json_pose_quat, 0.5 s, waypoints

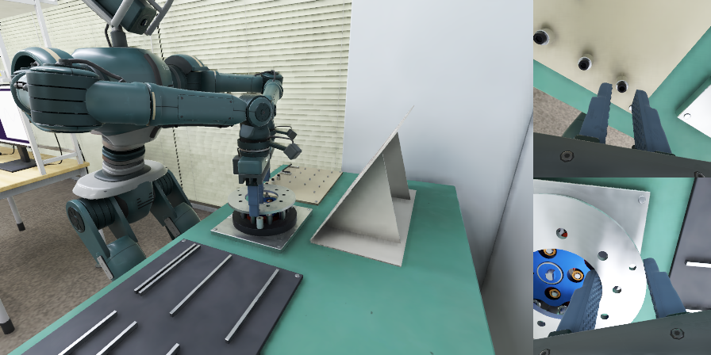R 487 -81 83, -1 -1 -100, 32 -95 1, 42. L 369 187 45, 0 0 -100, 35 -94 0, 22. Base. Camera 780 -574 363, -44 82 -35, 89 46 -3
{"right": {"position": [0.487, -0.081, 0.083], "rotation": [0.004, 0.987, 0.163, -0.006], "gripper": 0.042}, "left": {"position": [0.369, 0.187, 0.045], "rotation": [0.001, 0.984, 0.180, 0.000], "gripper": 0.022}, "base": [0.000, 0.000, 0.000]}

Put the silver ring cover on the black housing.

{"right": {"position": [0.478, -0.062, 0.071], "rotation": [0.001, 0.991, 0.130, -0.004], "gripper": 0.032}, "left": {"position": [0.369, 0.187, 0.046]}}
